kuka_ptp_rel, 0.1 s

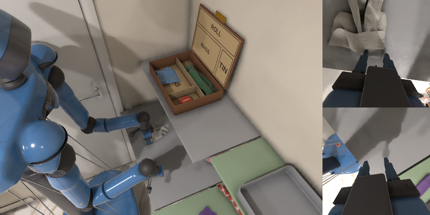R joints 4 -9 126 15 -105 -66, 405 -180 102, 21 24 -95, 92 -39 11, 45. L joints -20 4 100 -1 -105 20, 432 89 23, -1 2 -100, -1 -100 -2, 46. Torso joints 661. Base. Camera 303 -669 1196, 20 63 -75, 93 -36 -5

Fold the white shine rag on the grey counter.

L: PTP_REL {A1 0.08, A2 -0.07, A3 -0.40, A4 0.01, A5 0.48, A6 -0.07}
